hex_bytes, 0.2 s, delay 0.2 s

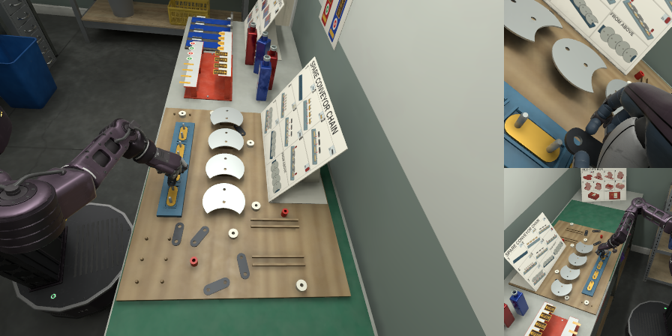R -169 631 456, 0 100 5, 100 0 6, 11, tips 14 22 91, 15 54 92, 5 38 53, -8 35 47, -18 35 43. Base. Camera 1527, 8 78 61, 99 -11 0

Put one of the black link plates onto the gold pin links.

80380481180180580FFFF800800800800800800800800800800800800800800800800800800
